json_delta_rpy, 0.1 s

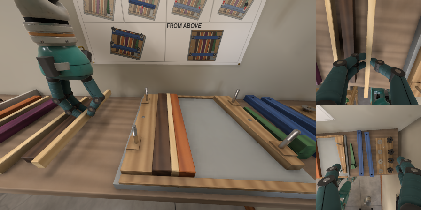R 435 -354 255, 25 3 -97, 10 -99 0, 126, tips 0 -75 146, 12 74 147, -12 74 147. L 382 226 52, 0 4 -100, 11 -99 -4, 5, tips 0 11 144, 12 -11 146, -12 -11 146. Base. Head 9 33. Camera 196 14 211, 83 13 -55, 15 -99 0

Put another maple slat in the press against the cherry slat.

{"left": {"position": {"x": 1.1, "y": -19.9, "z": 12.2}, "rotation": {"roll": -0.1, "pitch": 0.5, "yaw": 0.0}, "grip": 0.00}}
